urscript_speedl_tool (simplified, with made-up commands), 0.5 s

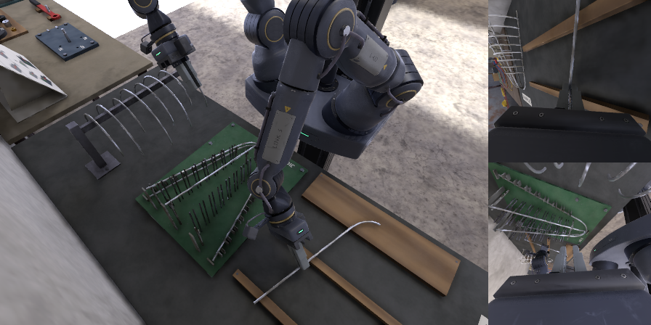R -142 458 598, 47 78 -41, 39 24 89, 12. L 129 650 177, 39 70 -59, -40 71 58, 4. Base. Camera 684, -1 81 59, 100 1 0

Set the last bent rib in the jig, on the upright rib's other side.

right: speedl(in_tool([-0.001, 0.000, 0.000, 0.00, 0.00, 0.00]), a=5)
right: rq_move(227)
left: speedl(in_tool([0.009, -0.049, -0.096, -0.63, 0.11, -0.11]), a=5)
left: rq_move(255)
set_base([0.000, 0.000, 0.000])
